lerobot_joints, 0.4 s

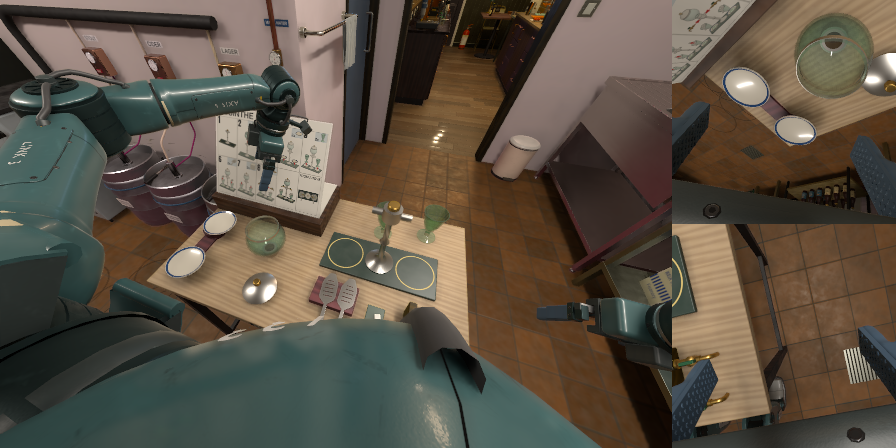R joints 54 88 -67 136 -115 69 52, 363 -328 243, 34 1 -94, 1 -100 -1, 110. L joints 95 50 -98 85 -101 105 -19, 494 379 300, -13 38 -91, -80 -58 -13, 110. Torso joints 499. Base. Head 20 49. Camera 102 27 644, 62 23 -75, 35 -94 0
{"right_j1.pos": 54.5, "right_j2.pos": 87.8, "right_j3.pos": -67.0, "right_j4.pos": 135.6, "right_j5.pos": -115.4, "right_j6.pos": 68.8, "right_j7.pos": 51.6, "right_grip.pos": 100, "left_j1.pos": 94.9, "left_j2.pos": 49.9, "left_j3.pos": -98.1, "left_j4.pos": 85.1, "left_j5.pos": -100.9, "left_j6.pos": 105.2, "left_j7.pos": -19.2, "left_grip.pos": 100, "t1.pos": 498.8, "forward.pos": 0.0, "left.pos": 0.0, "turn_left.pos": 0.0, "pan.pos": 20.4, "tilt.pos": 48.7}

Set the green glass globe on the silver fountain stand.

{"right_j1.pos": 54.5, "right_j2.pos": 87.7, "right_j3.pos": -67.0, "right_j4.pos": 135.6, "right_j5.pos": -115.4, "right_j6.pos": 68.8, "right_j7.pos": 51.6, "right_grip.pos": 100, "left_j1.pos": 94.2, "left_j2.pos": 51.0, "left_j3.pos": -98.4, "left_j4.pos": 87.2, "left_j5.pos": -100.3, "left_j6.pos": 103.6, "left_j7.pos": -35.3, "left_grip.pos": 100, "t1.pos": 498.8, "forward.pos": 0.0, "left.pos": 0.0, "turn_left.pos": 0.0, "pan.pos": 20.4, "tilt.pos": 48.7}
